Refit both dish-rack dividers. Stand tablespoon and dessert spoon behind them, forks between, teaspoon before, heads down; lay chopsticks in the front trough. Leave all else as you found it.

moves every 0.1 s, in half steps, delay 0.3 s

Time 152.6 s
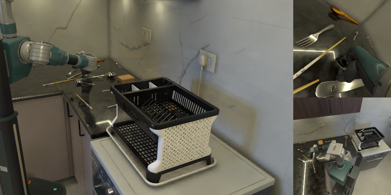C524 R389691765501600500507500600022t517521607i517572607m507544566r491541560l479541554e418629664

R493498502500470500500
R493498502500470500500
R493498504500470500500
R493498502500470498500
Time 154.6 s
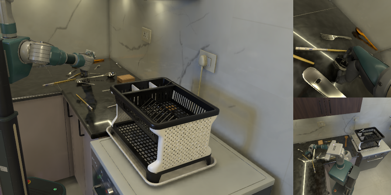C524 R386690768501600500446500584032t516515608i516579609m507544569r491540561l479540556e410629669

Rl501500502
Rt500502499i500499499r499501502l500500502
R497482495t501507499i501493499
R495458495t502512498i502488499
R491448496502498500500i501488500e516474502
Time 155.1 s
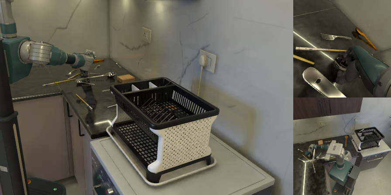C524 R386690768501600500446500584033t516514608i516579609m507544574r491539565l479539559e410629669

R484454500t500502500i500499500
R483470502500498500500t500499500i500499499m500500498r500500498l501501498
Rt499496500i500498500m499500500r500500501l501500500
Rt500502500r500500501
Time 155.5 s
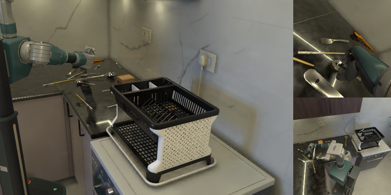C524 R386683768500600501445500583016t517525606i517567608m507544574r490540566l478539560e413626668

R499498498t500504500m500500501
Rt501504500
Rt500501500 B502498500
Rt500501499i500497499m500500499r500500499l500500499 B509490500
